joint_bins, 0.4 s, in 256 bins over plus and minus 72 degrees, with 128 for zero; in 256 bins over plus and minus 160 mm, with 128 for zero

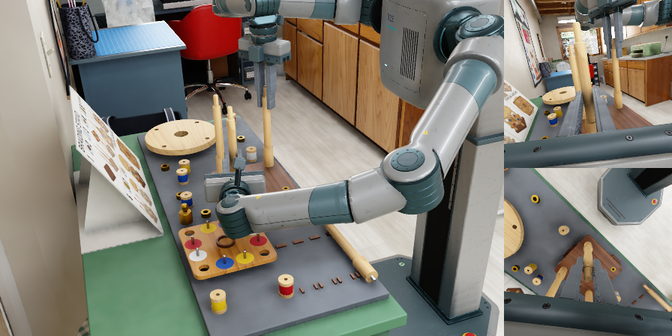R joints 95 22 -80 115 -81 99 -122, 496 -40 224, 0 0 -100, -58 82 0, 19. L joints 66 39 -83 69 -11 74 -105, 629 94 159, -26 -97 0, -97 26 0, 19. Torso joints 735. Base. Camera 917 1204 749, -25 -84 -48, -95 31 -5

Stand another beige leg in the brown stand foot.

132 128 124 128 130 124 212 0 128 128 128 128 128 128 128 0 128 128 128 128
